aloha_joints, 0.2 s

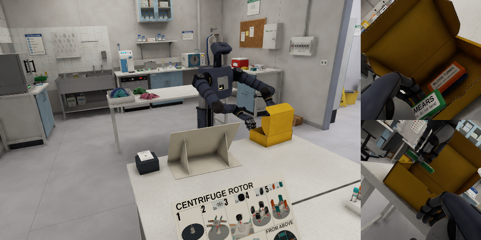R joints 64 15 -116 116 -5 -102 114, 440 2 34, 43 0 -90, 90 0 43, 35, tips 15 22 124, 21 72 125, 4 72 125, -13 73 122, -27 75 109. L joints 57 33 -64 108 37 -79 49, 555 73 130, 2 -1 -100, -96 28 -2, 32, tips 15 -25 124, 22 -71 125, 4 -71 125, -13 -71 122, -27 -69 109. Torso joints 723. Base. Camera 1486 -1397 726, -78 53 -34, 58 82 -5
[0.998, 0.572, -1.118, 1.891, 0.644, -1.370, 0.856, 0.33, 0.015, -0.025, 0.124, 0.022, -0.071, 0.125, 0.004, -0.071, 0.125, -0.013, -0.071, 0.122, -0.027, -0.069, 0.109, 1.124, 0.265, -2.017, 2.030, -0.083, -1.772, 1.985, 0.36, 0.015, 0.022, 0.124, 0.021, 0.072, 0.125, 0.004, 0.072, 0.125, -0.013, 0.073, 0.122, -0.027, 0.075, 0.109, 0.723, 0.000, 0.000, 0.000]

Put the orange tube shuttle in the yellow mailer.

[1.019, 0.395, -1.149, 1.727, 0.547, -1.400, 0.924, 0.18, 0.016, -0.035, 0.122, 0.022, -0.066, 0.124, 0.003, -0.067, 0.124, -0.013, -0.070, 0.122, -0.027, -0.070, 0.109, 1.125, 0.267, -2.017, 2.031, -0.084, -1.770, 1.986, 0.36, 0.015, 0.022, 0.124, 0.021, 0.072, 0.125, 0.004, 0.072, 0.125, -0.013, 0.073, 0.121, -0.028, 0.074, 0.109, 0.723, 0.000, 0.000, 0.000]
